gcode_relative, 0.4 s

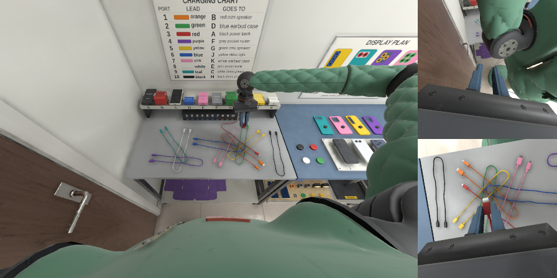R 604 -276 969, -40 1 -92, 5 100 -1, 15. L -58 353 1476, 64 -26 -73, -49 -86 -13, 20. Base. Head -9 54. Camera 131 -14 1548, 57 -9 -82, -16 -99 0

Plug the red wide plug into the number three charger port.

T1 G91 G1 X37.1 Y58.8 Z52.7 A-0.3 B-3.2 C-33.3 S0.1
T2 G91 G1 X-1.3 Y-0.4 Z0.0
